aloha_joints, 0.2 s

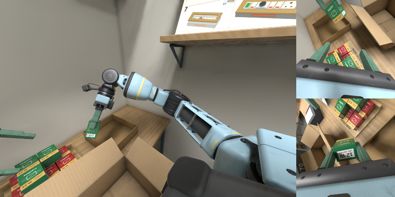R joints 113 39 -65 78 117 -92 -15, 563 -162 193, -15 62 -77, 81 -36 -45, 53. L joints 121 27 -81 72 -51 72 -89, 583 31 202, -13 -74 -66, -78 49 -39, 84. Torso joints 384. Base. Camera 183 -69 468, 59 -68 -44, -75 -66 0
[2.110, 0.476, -1.406, 1.264, -0.887, 1.262, -1.549, 0.76, 1.976, 0.682, -1.134, 1.363, 2.044, -1.600, -0.259, 0.48, 0.384, 0.000, 0.000, 0.000]

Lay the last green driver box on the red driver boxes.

[2.091, 0.432, -1.372, 1.153, -0.795, 1.364, -1.735, 0.76, 1.970, 0.598, -1.120, 1.296, 2.098, -1.602, -0.346, 0.39, 0.385, 0.000, 0.000, 0.000]
